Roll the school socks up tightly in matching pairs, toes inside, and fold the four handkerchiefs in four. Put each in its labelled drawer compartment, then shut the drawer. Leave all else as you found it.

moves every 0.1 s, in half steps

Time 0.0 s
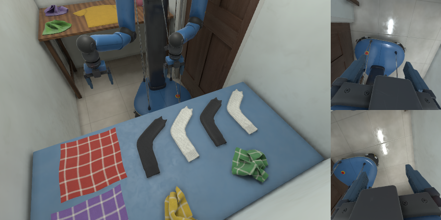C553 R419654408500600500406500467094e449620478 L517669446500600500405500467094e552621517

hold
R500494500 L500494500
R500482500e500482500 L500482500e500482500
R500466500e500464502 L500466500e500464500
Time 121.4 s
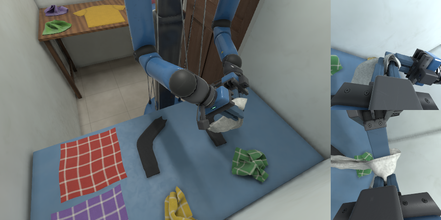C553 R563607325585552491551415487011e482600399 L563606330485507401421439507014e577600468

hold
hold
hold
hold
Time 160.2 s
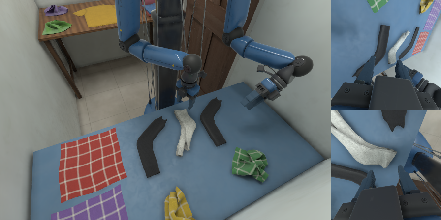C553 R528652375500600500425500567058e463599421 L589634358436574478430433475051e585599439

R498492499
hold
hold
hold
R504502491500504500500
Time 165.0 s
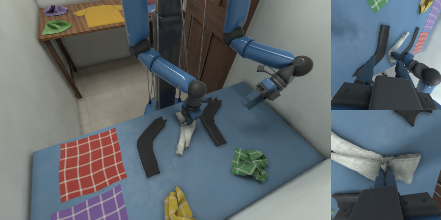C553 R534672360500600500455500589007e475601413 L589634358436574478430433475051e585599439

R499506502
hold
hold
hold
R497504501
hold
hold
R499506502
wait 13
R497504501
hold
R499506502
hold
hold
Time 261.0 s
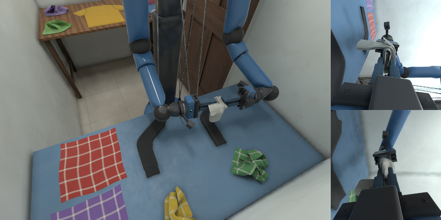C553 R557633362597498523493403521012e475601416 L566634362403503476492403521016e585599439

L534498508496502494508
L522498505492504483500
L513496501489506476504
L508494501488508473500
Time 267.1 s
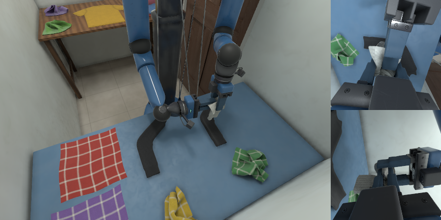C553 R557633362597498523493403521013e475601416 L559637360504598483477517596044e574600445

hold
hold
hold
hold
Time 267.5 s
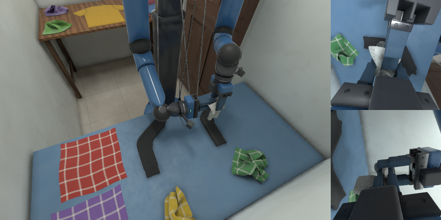C553 R557633362597498523493403521013e475601416 L559637360504598483477517596044e574600445

hold
R502500501500500500524 L499498502500500500490
L499498502500500500490
L499498502500500500490
L498498499499500502497
hold
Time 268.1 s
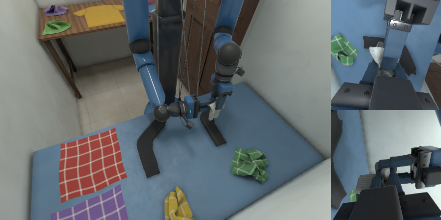C553 R557634362597499522494402521027e475601416 L559637361504599483477517596038e574600446

R501492503499498497500
L502510496
L502510496499500497496
L502510496499500497509
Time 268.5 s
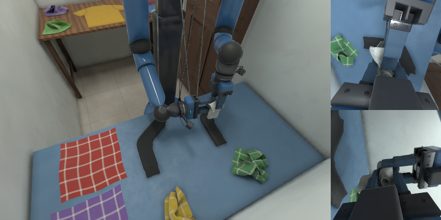C553 R557634361597499522494403522035e475601416 L559636361503599484478517596039e574600445

hold
L502510496498500499490
hold
L501510498499500497508
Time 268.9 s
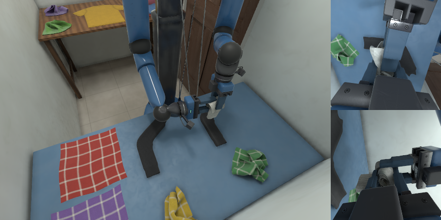C553 R557634361597499522494403522035e475601416 L559637361503599483478517596036e574600446

hold
L501504498500498500500
hold
hold
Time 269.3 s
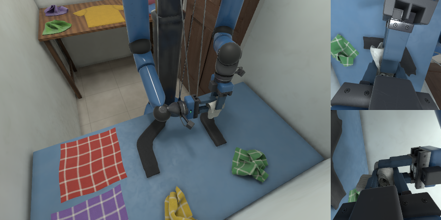C553 R557633362597498523493403522036e475601416 L559637361504598483478517596038e574600446

R500500500500500500500 L500500500500500500500
hold
hold
hold
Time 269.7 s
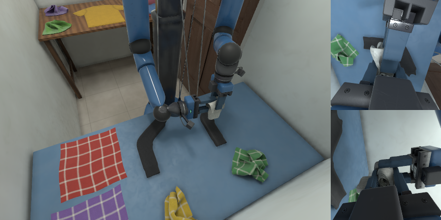C553 R557634361597498523493403522037e475601416 L559637361503599483478517596038e574600446

hold
hold
hold
hold
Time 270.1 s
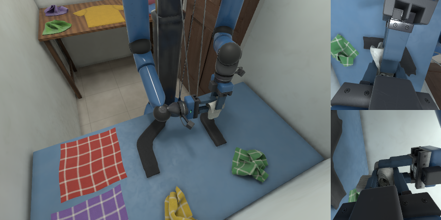C553 R557633361597498523493403522037e475601416 L559637361504598483478517596038e574600446

R494498499
R486498498
R478500495
R473502493500500500503
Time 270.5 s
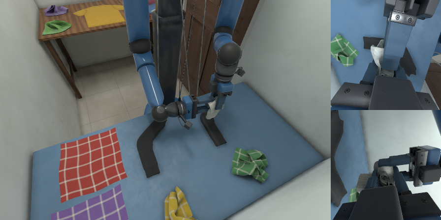C553 R555633361597498523493403522037e475601416 L559637361504598483478517596037e574600446

R468500493
R466500492
R466500492
R466500492
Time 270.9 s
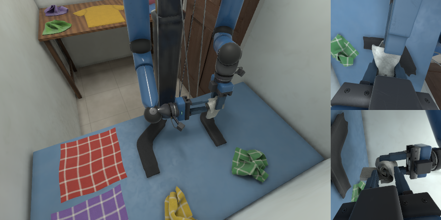C553 R547634359597498522493403522040e475601417 L559637361504598483478517596037e574600446

R468500493
R473500493
R478500495
R486500496
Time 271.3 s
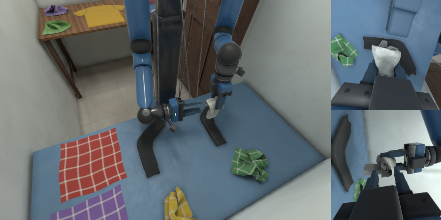C553 R541634358597498522493403522040e476601416 L559637361504598483478517596037e574600446

R492500499
hold
hold
hold
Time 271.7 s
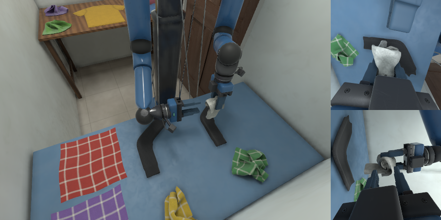C553 R540634358597498523493403522040e476601416 L559637361504598483478517596037e574600446

L508498508500500500493
L515498515
L525500524500498500500
L533502529498496499504
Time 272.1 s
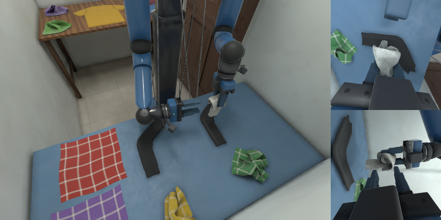C553 R540634357597498523493403522040e476601416 L562637364504599483477517596031e575601449

L541504532498496499500
L547506533498496499500
L547508533498496499500
L547508533498494499500
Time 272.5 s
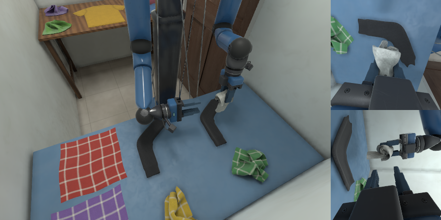C553 R540634357597498523493403522040e476601416 L573639372504598482473519595032e576601459

L547510533
L549512534499496497500
L548514531499494497500
L546514530498494499500
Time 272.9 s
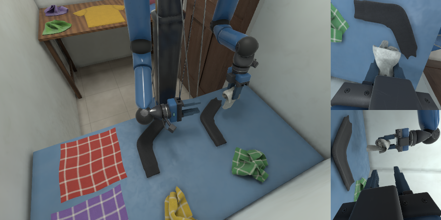C553 R540634357597498523493403522040e476601416 L584642379506598481470520593032e575600467

L543516531498496499500
L541518532499496497500
L541522532
L540526534
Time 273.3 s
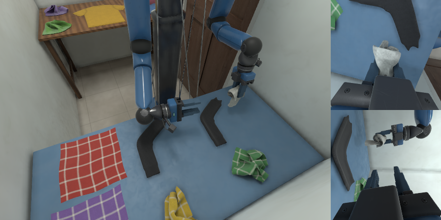C553 R540634357597498523493403522040e476601416 L592645385507598480468521592032e571598474

L539532536
L538538534
L529542528
L521544518
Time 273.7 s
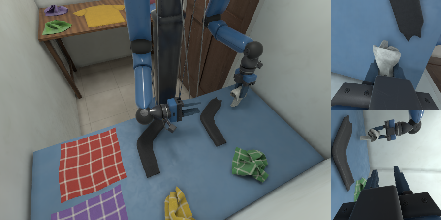C553 R540634358597498523493403522040e476601416 L601655393507598480468521592032e566597477

L516544498
L513544479
L513538464
L514532456
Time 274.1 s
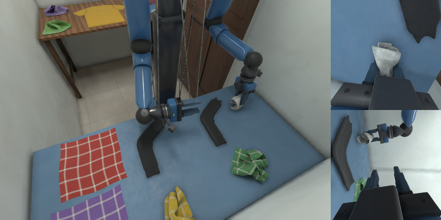C553 R540634358597498523493403522040e476601416 L604664387507598480468521592032e567598473

L516526457
L514522462
L510516472
L506510481
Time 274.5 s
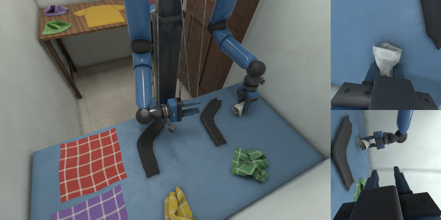C553 R540634357597498523493403522040e476601416 L607669380507598480468521592032e571600464

L504504491
hold
L500500500
hold
L500500500500500500504
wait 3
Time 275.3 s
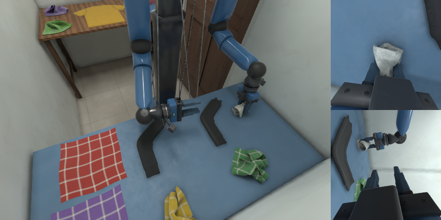C553 R540634357597498523493403522040e476601416 L607669379507598480468521592032e572600463

hold
hold
L499500502500500500506
hold
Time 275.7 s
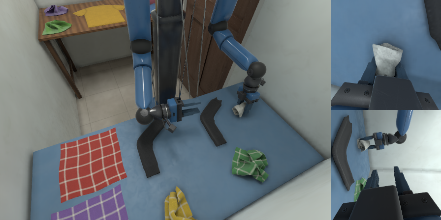C553 R540634357597498523493403522040e476601416 L607669379507598480468521592042e572600463

L499498502500500500507
hold
L499498502500500500507
hold
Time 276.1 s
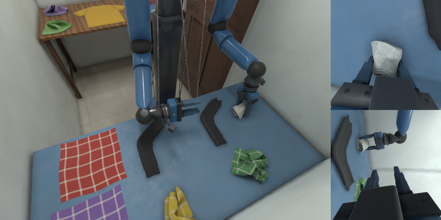C553 R540634357597498523493403522040e476601416 L607669379507598480468521592056e571600463

L499498502500500500507
hold
L499498502500500500507
hold
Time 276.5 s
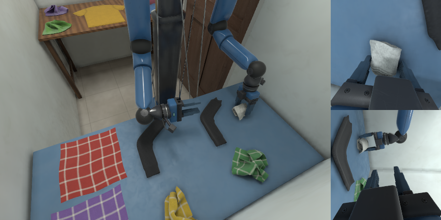C553 R540634357597498523493403522040e476601416 L607669379507598480468521592070e571600464

L500498500500500500505
L500498500
L500498500500500500503
L499498502
